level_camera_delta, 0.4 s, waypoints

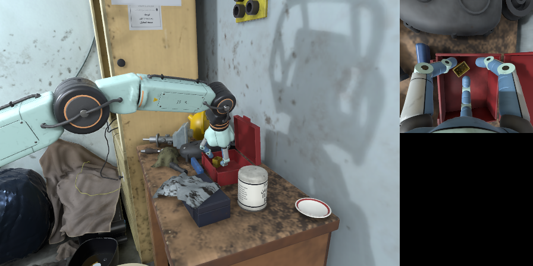R 55 359 802, 3 89 46, 98 6 -18, 42, tips 0 -29 146, 25 15 147, -25 14 147. Camera 1084, -1 32 95, 100 4 0

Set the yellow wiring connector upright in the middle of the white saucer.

R500509501500500500501t500500500i500500500m500501500
